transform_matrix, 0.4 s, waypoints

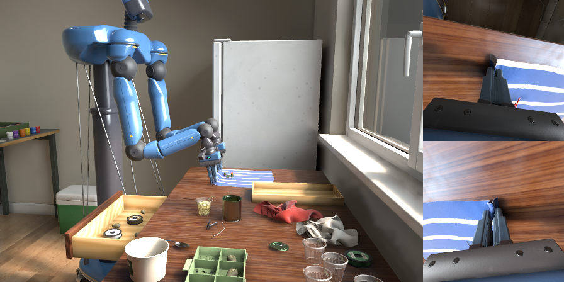R 462 -143 770, 18 1 -98, -98 -1 -18, 8. L 453 92 770, 18 1 -98, 98 5 19, 2. Base. Camera 715 -1664 1215, -17 97 -17, 99 17 0
right matrix: 0.007 -0.983 0.182 0.462 -1.000 -0.006 0.005 -0.143 -0.004 -0.182 -0.983 0.770; gripper: 0.008
left matrix: -0.049 0.982 0.185 0.453 0.999 0.048 0.010 0.092 0.001 0.185 -0.983 0.770; gripper: 0.002
base: 0.000 0.000 0.000

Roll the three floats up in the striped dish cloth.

right matrix: -0.001 -0.976 0.218 0.408 -1.000 0.002 0.005 -0.143 -0.005 -0.218 -0.976 0.770
left matrix: -0.025 0.975 0.222 0.403 1.000 0.024 0.006 0.092 0.000 0.222 -0.975 0.770
